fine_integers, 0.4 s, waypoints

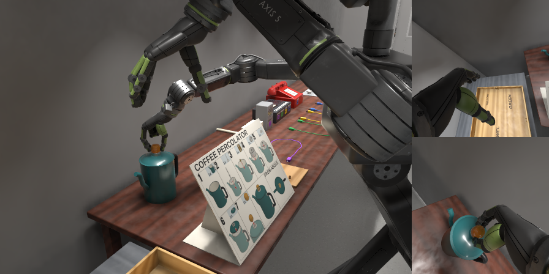R 647 -161 975, 1 0 -100, 99 -15 1, 27, tips 14 23 124, 24 65 125, 6 65 125, -10 40 59, -21 39 53. L 490 308 1284, 0 0 -100, -100 0 0, 96, tips 15 12 123, 21 -106 124, 4 -106 125, -13 -107 122, -28 -104 102. Base. Camera 391 873 1441, 7 -92 -38, -100 -6 -3
64738,-16118,97455,23773,20478,126,2711,1437,2315,12415,2355,6539,12533,576,6514,12507,-974,4012,5901,-2116,3946,5331,48976,30821,128399,22198,-22191,-14,9600,1508,1201,12308,2108,-10565,12424,399,-10618,12530,-1253,-10691,12154,-2810,-10438,10221,0,0,0

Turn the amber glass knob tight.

64760,-16129,97392,30330,8173,129,1228,1605,3639,12131,2262,5871,12363,567,5833,12266,-973,4158,5622,-2117,4055,5160,48971,30888,128382,22197,-22189,-5,9600,1508,1201,12308,2108,-10565,12424,399,-10618,12530,-1253,-10691,12154,-2810,-10439,10221,2,13,4
